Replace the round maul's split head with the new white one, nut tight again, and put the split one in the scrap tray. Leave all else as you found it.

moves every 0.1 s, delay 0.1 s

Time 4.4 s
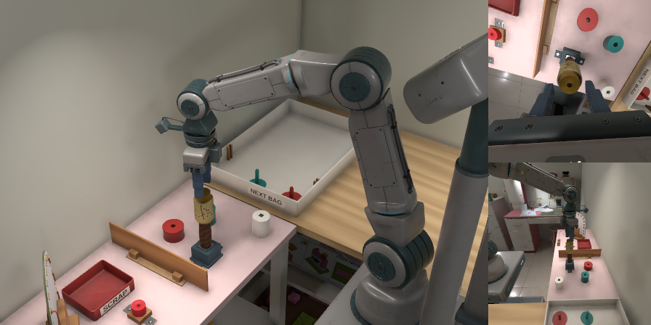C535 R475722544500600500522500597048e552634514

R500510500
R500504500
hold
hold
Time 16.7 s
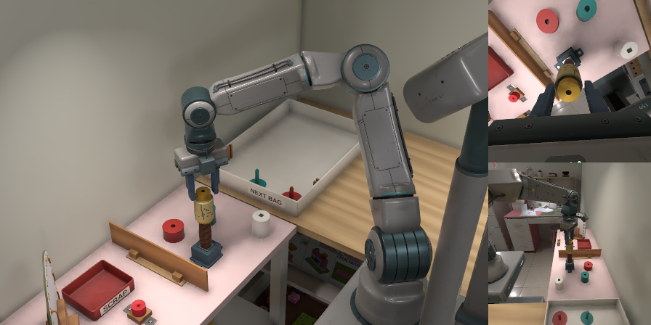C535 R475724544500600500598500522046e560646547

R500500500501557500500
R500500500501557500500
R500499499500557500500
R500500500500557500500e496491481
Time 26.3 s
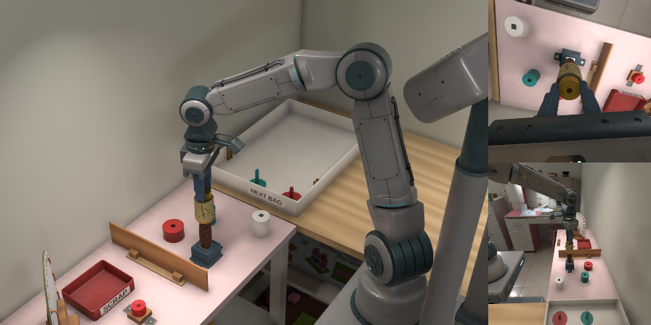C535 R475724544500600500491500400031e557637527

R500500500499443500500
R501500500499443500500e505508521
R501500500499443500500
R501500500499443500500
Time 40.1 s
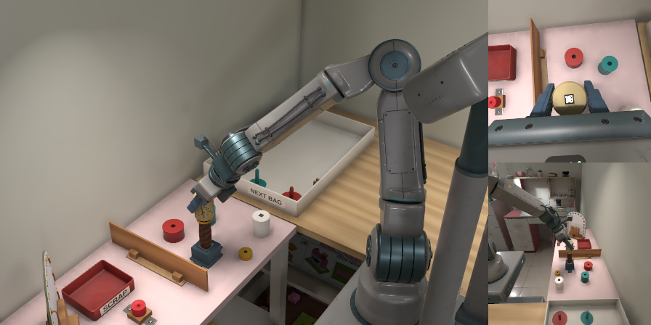C535 R471730546455583532559500581045e574638535

R500469500
R500467500
R500467500
R499473500
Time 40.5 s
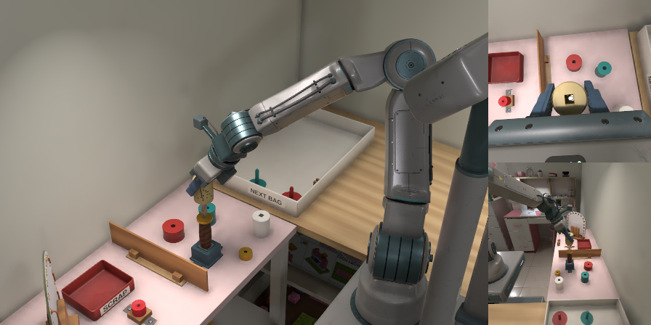C535 R471716546455583532559500581045e580638535

R499481500
R500490500
R500496500
hold
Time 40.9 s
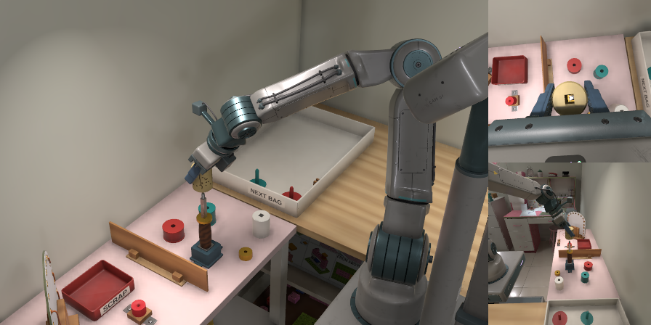C535 R471710546455583532559500581045e582638536

hold
R488501494500498500500
R475503488500495500500
R462508481501493500500
R455512477500492500500e454507508
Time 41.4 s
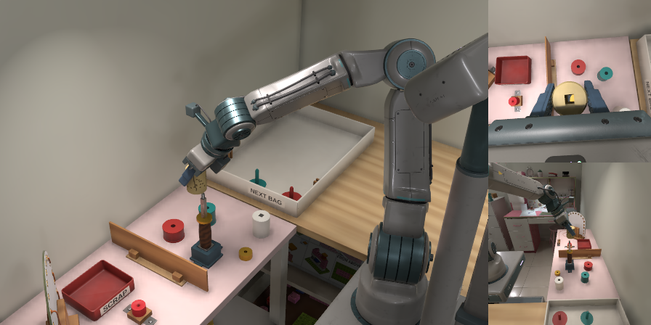C535 R464712543454583530555500583045e572638536

R451517475500492500500e449514513
R451523475500492500500e448519513
R453527475500492501500e448522510
R455531475500493501500e449524508
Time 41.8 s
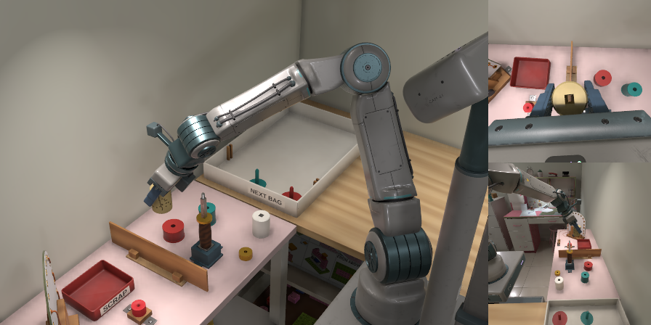C535 R443720533451584525545500589045e549646541

R456533476500494501500e449527505
R456534476500494501500
R457534476500493501500
R458535477500494501500
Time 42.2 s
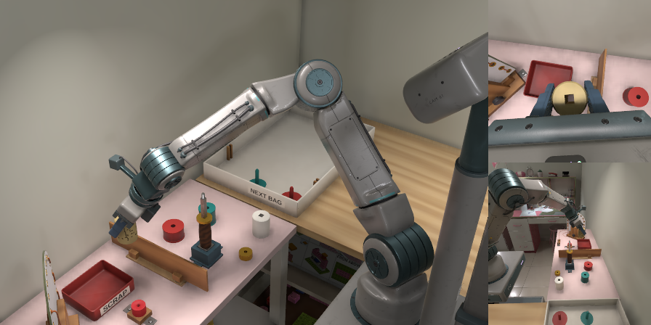C535 R423735522449583520536500593045e528658542

R463540480500495501500
R470545484500496501500e464535497
R483546491500497501500e474530500
R494543497e484522502
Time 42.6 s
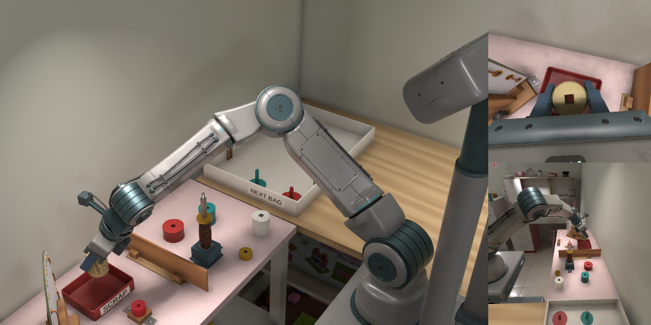C535 R408753514447583517529499596045e512672540

R500532500e490515502
R501521500
R501510500
hold
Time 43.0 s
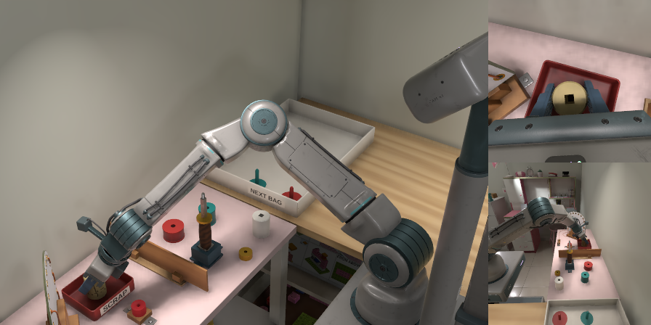C535 R408765514446583516529500596045e509677541

hold
R501502501500500500512
hold
hold
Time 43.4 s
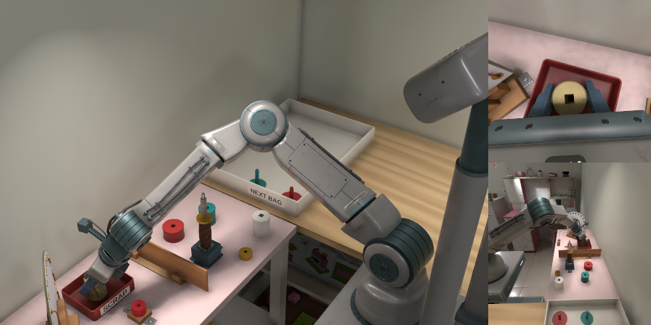C535 R408766514446583516528500596057e509677541

hold
hold
hold
R505487499
R511473497
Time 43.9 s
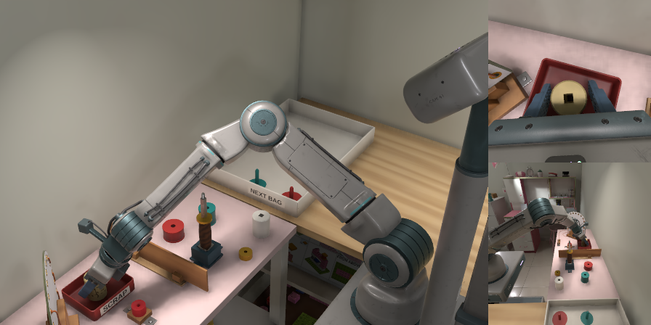C535 R409764514446583516529500596057e510675541

R519464497500501500500e520474500
R527463498500503499500e526471500
R541474503499508498500e531468499
R554487507498512497500e535467498
